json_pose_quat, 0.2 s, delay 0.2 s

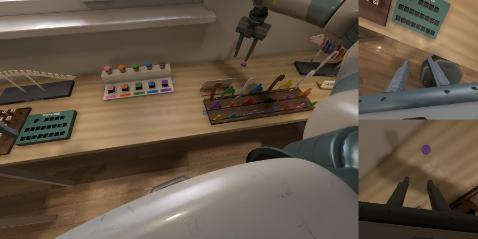R 627 -571 105, 5 -7 -100, -85 -52 -1, 50. L 445 397 187, 0 0 -100, 32 -95 0, 50. Base. Camera 118 -25 546, 49 -19 -85, -35 -94 0
{"right": {"position": [0.627, -0.571, 0.105], "rotation": [0.018, 0.872, -0.488, 0.041], "gripper": 0.050}, "left": {"position": [0.445, 0.397, 0.187], "rotation": [0.000, 0.987, 0.161, 0.002], "gripper": 0.050}, "base": [0.000, 0.000, 0.000]}

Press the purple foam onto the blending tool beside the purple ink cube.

{"right": {"position": [0.663, -0.655, 0.047], "rotation": [0.052, 0.923, -0.355, 0.138]}, "left": {"position": [0.445, 0.396, 0.187]}}
